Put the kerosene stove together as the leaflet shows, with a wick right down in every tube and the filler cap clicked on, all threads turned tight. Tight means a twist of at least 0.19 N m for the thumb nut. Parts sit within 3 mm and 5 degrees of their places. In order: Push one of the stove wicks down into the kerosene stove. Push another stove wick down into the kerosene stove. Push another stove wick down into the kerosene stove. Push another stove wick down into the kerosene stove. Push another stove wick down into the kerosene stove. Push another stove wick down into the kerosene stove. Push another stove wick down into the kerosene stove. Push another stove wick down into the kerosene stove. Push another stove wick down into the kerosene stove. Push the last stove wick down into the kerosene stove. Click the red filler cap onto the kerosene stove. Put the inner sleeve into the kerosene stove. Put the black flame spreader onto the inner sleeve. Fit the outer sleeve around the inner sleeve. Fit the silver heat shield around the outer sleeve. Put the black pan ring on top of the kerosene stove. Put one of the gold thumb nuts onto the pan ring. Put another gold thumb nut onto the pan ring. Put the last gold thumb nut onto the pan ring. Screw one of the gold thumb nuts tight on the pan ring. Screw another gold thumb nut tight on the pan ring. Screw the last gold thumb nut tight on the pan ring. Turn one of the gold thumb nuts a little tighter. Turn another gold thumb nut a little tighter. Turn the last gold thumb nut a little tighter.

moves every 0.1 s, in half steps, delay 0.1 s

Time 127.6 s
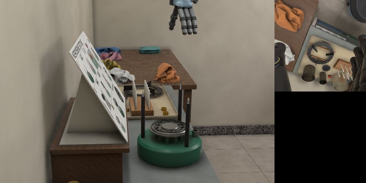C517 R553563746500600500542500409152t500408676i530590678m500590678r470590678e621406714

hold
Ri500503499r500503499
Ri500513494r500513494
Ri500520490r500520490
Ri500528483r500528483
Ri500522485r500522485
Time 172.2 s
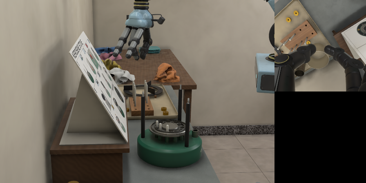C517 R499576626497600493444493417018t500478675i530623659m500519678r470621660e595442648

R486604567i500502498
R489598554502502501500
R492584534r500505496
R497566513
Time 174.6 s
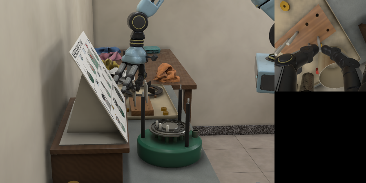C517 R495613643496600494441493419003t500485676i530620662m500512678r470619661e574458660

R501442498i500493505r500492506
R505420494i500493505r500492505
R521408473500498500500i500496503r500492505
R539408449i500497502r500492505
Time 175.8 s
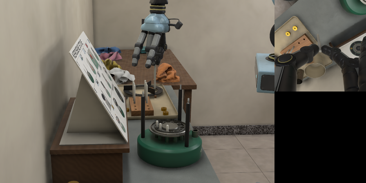C517 R516576606496600495446493416003t500485675i530601674m500512677r470596676e605436637

R519512376498496499500
R519512376500496500500
R519512376499494502500e465512470
R519512376497494500500e463516469
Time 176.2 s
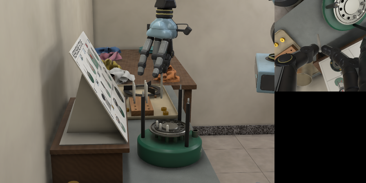C517 R520578580496600495448494415003t500485675i530601674m500512677r470595676e601437630

R517512379e462518461
R518514378500496500500e463520454
R519512376499496502500e461520450
R519514383497496500500
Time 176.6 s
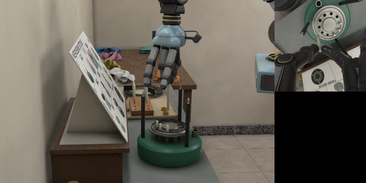C517 R525581554497600495451494413003t500485675i530601674m500512677r470595676e592441621

R514524413497496500500
R510534445
R504524475
hold
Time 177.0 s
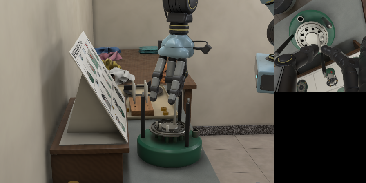C517 R528587534497600494453494412003t500485675i530601674m500512677r470595676e584447610

hold
hold
hold
hold
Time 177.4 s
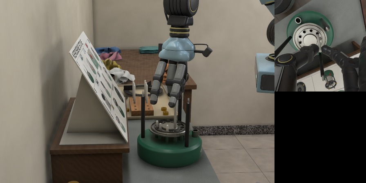C517 R528587533497600494453493412003t500485675i530601674m500512677r470595676e584446611

R503500502
R504504501
R504510501
R502516501
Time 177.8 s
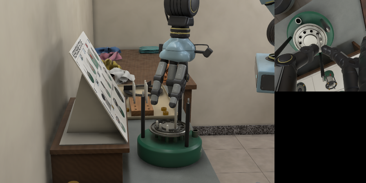C517 R529588533497600494453493412003t500485675i530601674m500512677r470595676e584446611

R500522500
R500528500
R500540500
R499552502
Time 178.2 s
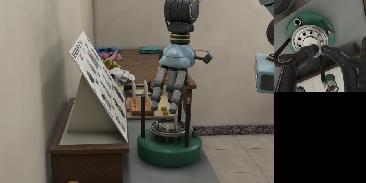C517 R529593533497600494453493412003t500485675i530601674m500512677r470595676e582448609

R499562502
R499566502
R500562500
R500554500t500505498i500505497m500492497
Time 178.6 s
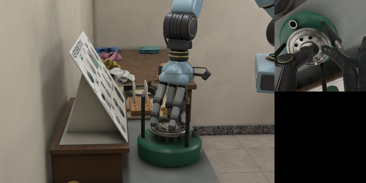C517 R528607534497600494453493412003t500485675i530601674m500512677r470595676e575453605

R500534500t500502499i500502499m500497499
Rt500499500i500501500m500501500
Ri500499500
Rt500499500m500501500
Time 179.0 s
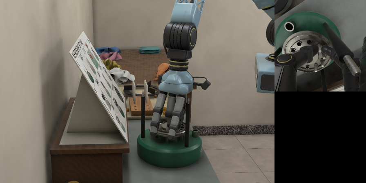C517 R528612533497600494453493412005t500484675i530602674m500513678r470595676e571457602

Rt500498500m500501500
Rt500496500i500505497m500504500r500505497
hold
Rt500496501i500504498r500505498
